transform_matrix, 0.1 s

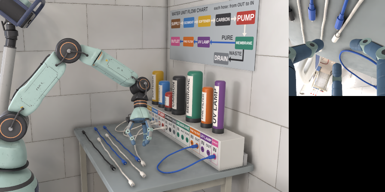R 460 -172 82, -17 -46 -87, 97 -22 -7, 49, tips 0 -33 147, 28 16 146, -28 17 146. Base. Camera 4 -1270 523, 39 90 -20, 92 -39 0
matrix: 0.161 0.973 -0.167 0.460 0.860 -0.221 -0.460 -0.172 -0.485 -0.069 -0.872 0.082; gripper: 0.049; thumb: 0.000 -0.033 0.147; index: 0.028 0.016 0.146; middle: -0.028 0.017 0.146
base: 0.000 0.000 0.000

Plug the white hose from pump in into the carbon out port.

matrix: 0.087 0.988 -0.123 0.456 0.843 -0.139 -0.519 -0.184 -0.530 -0.059 -0.846 0.066; gripper: 0.050; index: 0.029 0.016 0.146
